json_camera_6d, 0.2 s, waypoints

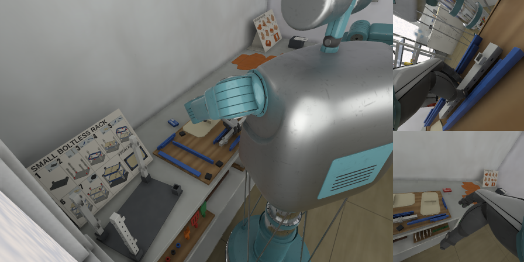R 524 -303 1039, -34 73 59, -13 -66 74, 96, tips 15 -12 123, 21 106 124, 4 106 125. L 198 0 1218, 26 53 81, -81 -35 48, 16, tips 14 -28 126, 22 -59 126, 4 -60 125. Base. Camera 835, -6 -76 -65
{"right": {"position": [0.524, -0.303, 1.039], "rotation": [-0.931, -0.177, -0.319, -0.130, -0.655, 0.744], "gripper": 0.096, "thumb": [0.015, -0.012, 0.123], "index": [0.021, 0.106, 0.124], "middle": [0.004, 0.106, 0.125]}, "left": {"position": [0.198, 0.000, 1.218], "rotation": [-0.533, 0.778, -0.333, -0.805, -0.345, 0.482], "gripper": 0.016, "thumb": [0.014, -0.028, 0.126], "index": [0.022, -0.059, 0.126], "middle": [0.004, -0.060, 0.125]}, "base": [0.000, 0.000, 0.000]}

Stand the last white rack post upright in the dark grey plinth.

{"right": {"position": [0.524, -0.304, 1.039], "rotation": [-0.931, -0.177, -0.319, -0.130, -0.655, 0.744], "gripper": 0.096, "thumb": [0.015, -0.012, 0.123], "index": [0.021, 0.106, 0.124], "middle": [0.004, 0.106, 0.125]}, "left": {"position": [0.194, -0.021, 1.200], "rotation": [-0.523, 0.773, -0.359, -0.818, -0.336, 0.467], "gripper": 0.001, "thumb": [0.014, -0.036, 0.124], "index": [0.021, -0.054, 0.125], "middle": [0.004, -0.057, 0.124]}, "base": [0.000, 0.000, 0.000]}
